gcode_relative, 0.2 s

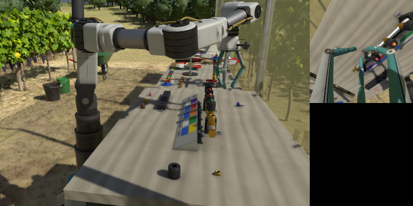R 601 -272 131, 0 0 -100, -98 19 0, 37, tips 0 -25 199, 22 12 200, -21 12 200. Base. Camera 81 -1193 387, 21 93 -31, 98 -22 0

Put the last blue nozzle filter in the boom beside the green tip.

G91 G1 X5.0 Y2.8 Z-3.0 A0.1 B0.2 C8.2 S37.1
